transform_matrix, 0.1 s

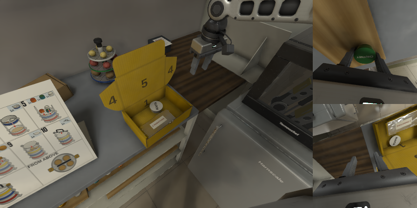R 531 -254 192, 7 5 -100, -36 93 2, 50. L 154 767 28, 5 20 -98, -96 28 1, 58. Base. Head -10 50. Camera 116 -13 517, 63 -11 -77, -17 -98 0
right matrix: -0.930 -0.360 0.075 0.531 -0.358 0.933 0.046 -0.254 -0.086 0.016 -0.996 0.192; gripper: 0.050
left matrix: -0.279 -0.959 0.053 0.154 -0.938 0.284 0.200 0.767 -0.207 0.006 -0.978 0.028; gripper: 0.058
base: 0.000 0.000 0.000
head: -0.176 0.874

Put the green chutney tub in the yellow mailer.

left matrix: -0.279 -0.959 0.054 0.153 -0.938 0.284 0.199 0.764 -0.206 0.005 -0.979 0.060; gripper: 0.057
